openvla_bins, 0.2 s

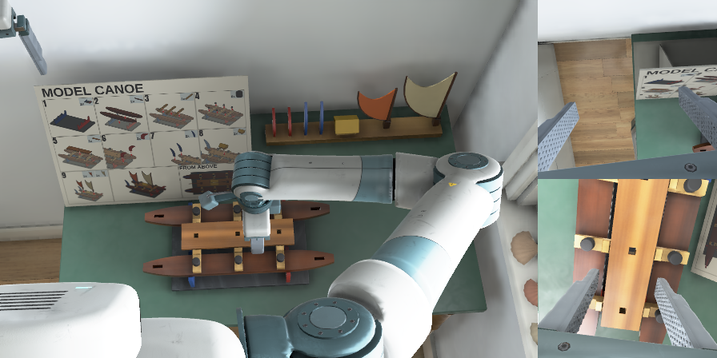R -25 103 1328, 0 41 91, -5 -91 41, 72. L -482 -196 1189, 0 42 91, 99 -13 6, 128. Base. Camera 1362, 0 -41 -91

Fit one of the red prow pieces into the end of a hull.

128 128 128 128 128 128 143 128 128 128 128 128 128 255 128 128 128
